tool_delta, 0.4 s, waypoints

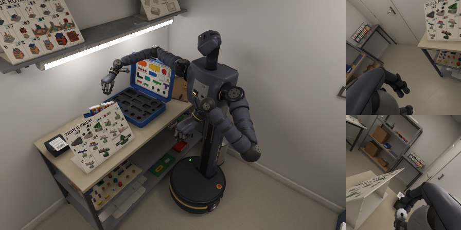R -443 886 1308, -16 94 -31, -41 -35 -84, 17, tips 15 31 124, 24 62 126, 6 64 124, -10 43 56, -22 42 51. L 71 803 790, 0 100 0, 94 -1 33, 21, tips 15 -29 125, 24 -65 125, 7 -65 125, -10 -41 66, -21 -39 60. Base. Camera 1192, 1 64 77, 100 -2 0

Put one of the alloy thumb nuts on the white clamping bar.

R485466520501483453485t502518494i498490497m501492497r500500500l500500500 L500500500500500500501t500500500i500500500m500500500l499500499 B500500500
